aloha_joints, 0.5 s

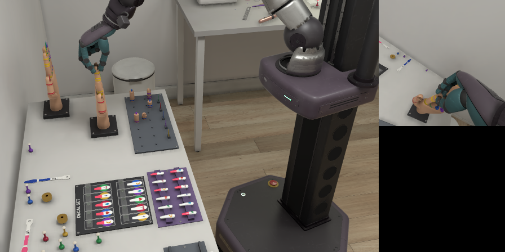R joints 55 44 56 85 -60 39 37, 642 -187 1001, 0 0 -100, 95 -30 0, 6, tips 15 36 125, 25 57 126, 6 58 125, -10 41 57, -22 42 51. Torso joints 653. Base. Camera 922 966 1629, -37 -72 -58, -90 44 1
[0.967, 0.764, 0.981, 1.487, -1.046, 0.672, 0.643, 0.06, 0.015, 0.036, 0.125, 0.025, 0.057, 0.126, 0.006, 0.058, 0.125, -0.010, 0.041, 0.057, -0.022, 0.042, 0.051, 0.653, 0.000, 0.000, 0.000]

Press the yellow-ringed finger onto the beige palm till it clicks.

[0.967, 0.768, 0.976, 1.488, -1.048, 0.666, 0.642, 0.00, 0.017, 0.048, 0.121, 0.023, 0.050, 0.124, 0.006, 0.052, 0.123, -0.010, 0.041, 0.056, -0.022, 0.041, 0.051, 0.653, 0.000, 0.000, 0.000]
